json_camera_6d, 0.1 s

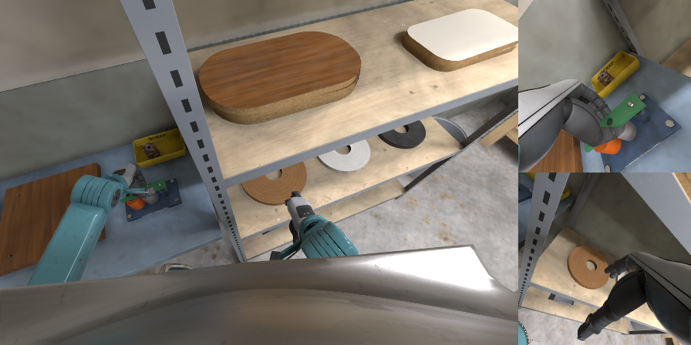R 88 131 587, 0 50 87, -9 -86 49, 96, tips 15 -12 123, 21 106 124, 4 106 125. L -351 48 683, 0 48 88, 37 81 -45, 24, tips 15 -26 124, 20 -65 125, 4 -65 125. Base. Camera 702, 0 -50 -87
{"right": {"position": [0.088, 0.131, 0.587], "rotation": [-0.996, 0.077, -0.044, -0.089, -0.865, 0.494], "gripper": 0.096, "thumb": [0.015, -0.012, 0.123], "index": [0.021, 0.106, 0.124], "middle": [0.004, 0.106, 0.125]}, "left": {"position": [-0.351, 0.048, 0.683], "rotation": [0.929, -0.325, 0.174, 0.369, 0.814, -0.450], "gripper": 0.024, "thumb": [0.015, -0.026, 0.124], "index": [0.020, -0.065, 0.125], "middle": [0.004, -0.065, 0.125]}, "base": [0.000, 0.000, 0.000]}

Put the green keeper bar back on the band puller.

{"right": {"position": [0.088, 0.131, 0.587], "rotation": [-0.996, 0.077, -0.044, -0.089, -0.865, 0.494], "gripper": 0.096, "thumb": [0.015, -0.012, 0.123], "index": [0.021, 0.106, 0.124], "middle": [0.004, 0.106, 0.125]}, "left": {"position": [-0.350, 0.051, 0.688], "rotation": [0.929, -0.325, 0.175, 0.369, 0.813, -0.449], "gripper": 0.009, "thumb": [0.018, -0.056, 0.113], "index": [0.020, -0.045, 0.118], "middle": [0.004, -0.055, 0.121]}, "base": [0.000, 0.000, 0.000]}
